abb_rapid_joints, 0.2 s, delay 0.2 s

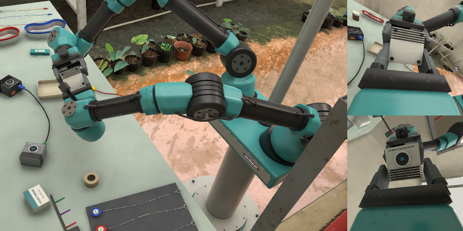R joints 29 43 92 -120 -85 58, 662 -354 209, 17 98 -9, -92 19 34, 80. L joints -25 73 52 86 69 80, 664 -320 194, -17 -98 7, -93 18 33, 65. Camera 957 539 956, -48 -54 -70, -83 54 15
T_ROB_R: MoveAbsJ [29.4,42.5,92.3,-120.4,-85.1,58.4], vmax, fine, tool0;
T_ROB_R: g_MoveTo 80.0;
T_ROB_L: MoveAbsJ [-25.3,73.4,52.0,85.6,68.8,80.3], vmax, fine, tool0;
T_ROB_L: g_MoveTo 64.8;

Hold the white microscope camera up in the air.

T_ROB_R: MoveAbsJ [29.3,42.5,92.2,-120.3,-85.0,58.5], vmax, fine, tool0;
T_ROB_R: g_MoveTo 40.0;
T_ROB_L: MoveAbsJ [-25.3,73.4,52.0,85.7,68.8,80.3], vmax, fine, tool0;
T_ROB_L: g_MoveTo 54.8;
